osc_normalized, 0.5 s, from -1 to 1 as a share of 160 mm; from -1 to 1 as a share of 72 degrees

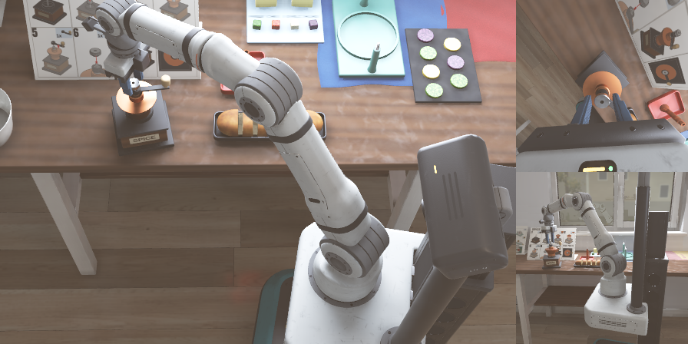R 592 -283 193, 0 1 -100, -27 -96 -1, 38. Base. Camera 185 652 1533, 6 -49 -87, -99 -16 2

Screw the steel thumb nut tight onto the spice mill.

[0.000, -0.001, -0.011, 0.000, 0.000, 0.272, 0.30, 0.000, 0.000, 0.000]
